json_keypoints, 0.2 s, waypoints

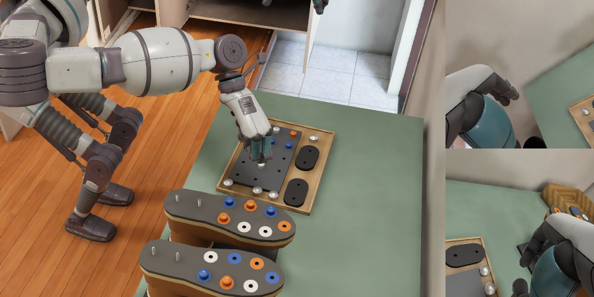R 745 -409 145, 0 0 -100, 65 -76 1, 10, tips 24 37 134, 26 79 135, 9 54 92. L 760 -24 346, 0 0 -100, -100 0 0, 119, tips 22 14 152, 30 -130 154, 6 -130 154. Base. Camera 922 -1332 1052, -19 70 -69, 97 26 0
{"right": {"points": [744.2, -408.3, 265.3, 735.2, -397.2, 145.2, 754.4, -419.8, 145.3], "thumb": [23.8, 36.8, 133.6], "index": [26.2, 79.4, 135.1], "middle": [8.9, 54.4, 92.3]}, "left": {"points": [760.5, -24.2, 465.9, 690.8, -24.1, 346.1, 829.8, -24.0, 345.8], "thumb": [21.5, 13.6, 151.9], "index": [29.9, -129.7, 153.6], "middle": [5.8, -130.2, 154.5]}, "base": [0.0, 0.0, 0.000]}

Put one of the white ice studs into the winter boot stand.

{"right": {"points": [746.3, -370.5, 224.0, 737.4, -358.7, 104.0, 756.8, -381.5, 104.0], "thumb": [23.9, 36.7, 133.6], "index": [25.9, 79.8, 135.2], "middle": [8.9, 54.8, 92.2]}, "left": {"points": [760.3, -24.3, 466.0, 690.6, -24.2, 346.1, 829.6, -24.2, 345.8]}, "base": [0.1, -0.1, 0.000]}
